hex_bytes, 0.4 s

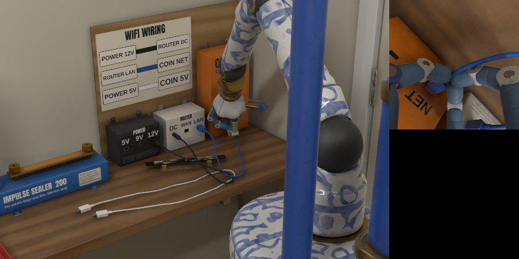R 82 751 1667, -1 89 45, -68 33 -66, 1, tips 0 -12 133, 3 3 132, -7 5 131. Base. Camera 790, -1 41 91, 100 2 0

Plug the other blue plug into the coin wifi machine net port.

7C37E47F984F6C5842FFF800800800800800800800800800800800800
